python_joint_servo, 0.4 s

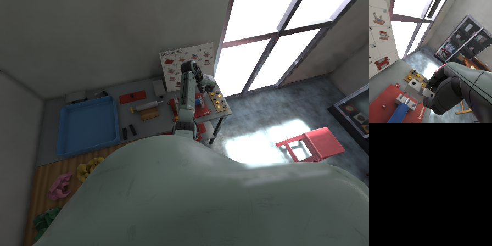R joints 24 33 71 -34 -89 65, 634 -363 999, 0 1 -100, -5 -100 -1, 17, tips 20 37 148, 30 74 150, 10 74 149, -13 51 67. Torso joints 791. Base. Camera 89 -22 1751, 43 -15 -89, -34 -94 0
arm.servo_j([0.418, 0.575, 1.238, -0.591, -1.559, 1.136])
arm.gripper.move(0.017)
arm.move_thumb(0.020, 0.037, 0.148)
arm.move_index(0.030, 0.074, 0.150)
arm.move_middle(0.010, 0.074, 0.149)
arm.move_ring(-0.013, 0.051, 0.067)
torso.move(0.791)
base.move(0.000, 0.000, 0.000)

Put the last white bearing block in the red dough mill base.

arm.servo_j([0.417, 0.554, 1.245, -0.599, -1.525, 1.158])
arm.gripper.move(0.002)
arm.move_thumb(0.026, 0.076, 0.131)
arm.move_index(0.027, 0.053, 0.142)
arm.move_middle(0.007, 0.054, 0.140)
